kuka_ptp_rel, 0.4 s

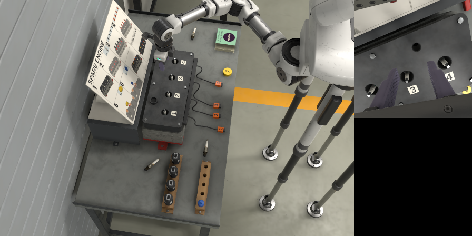R joints 52 97 -81 98 96 -99 55, 757 -36 226, 1 -5 -100, -15 -99 5, 46. Torso joints 642. Base. Camera 530 1017 1681, 8 -48 -87, -99 -16 0

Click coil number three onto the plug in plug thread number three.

PTP_REL {A1 -8.00, A2 -0.86, A3 0.26, A4 5.02, A5 0.69, A6 0.33, A7 -12.77}
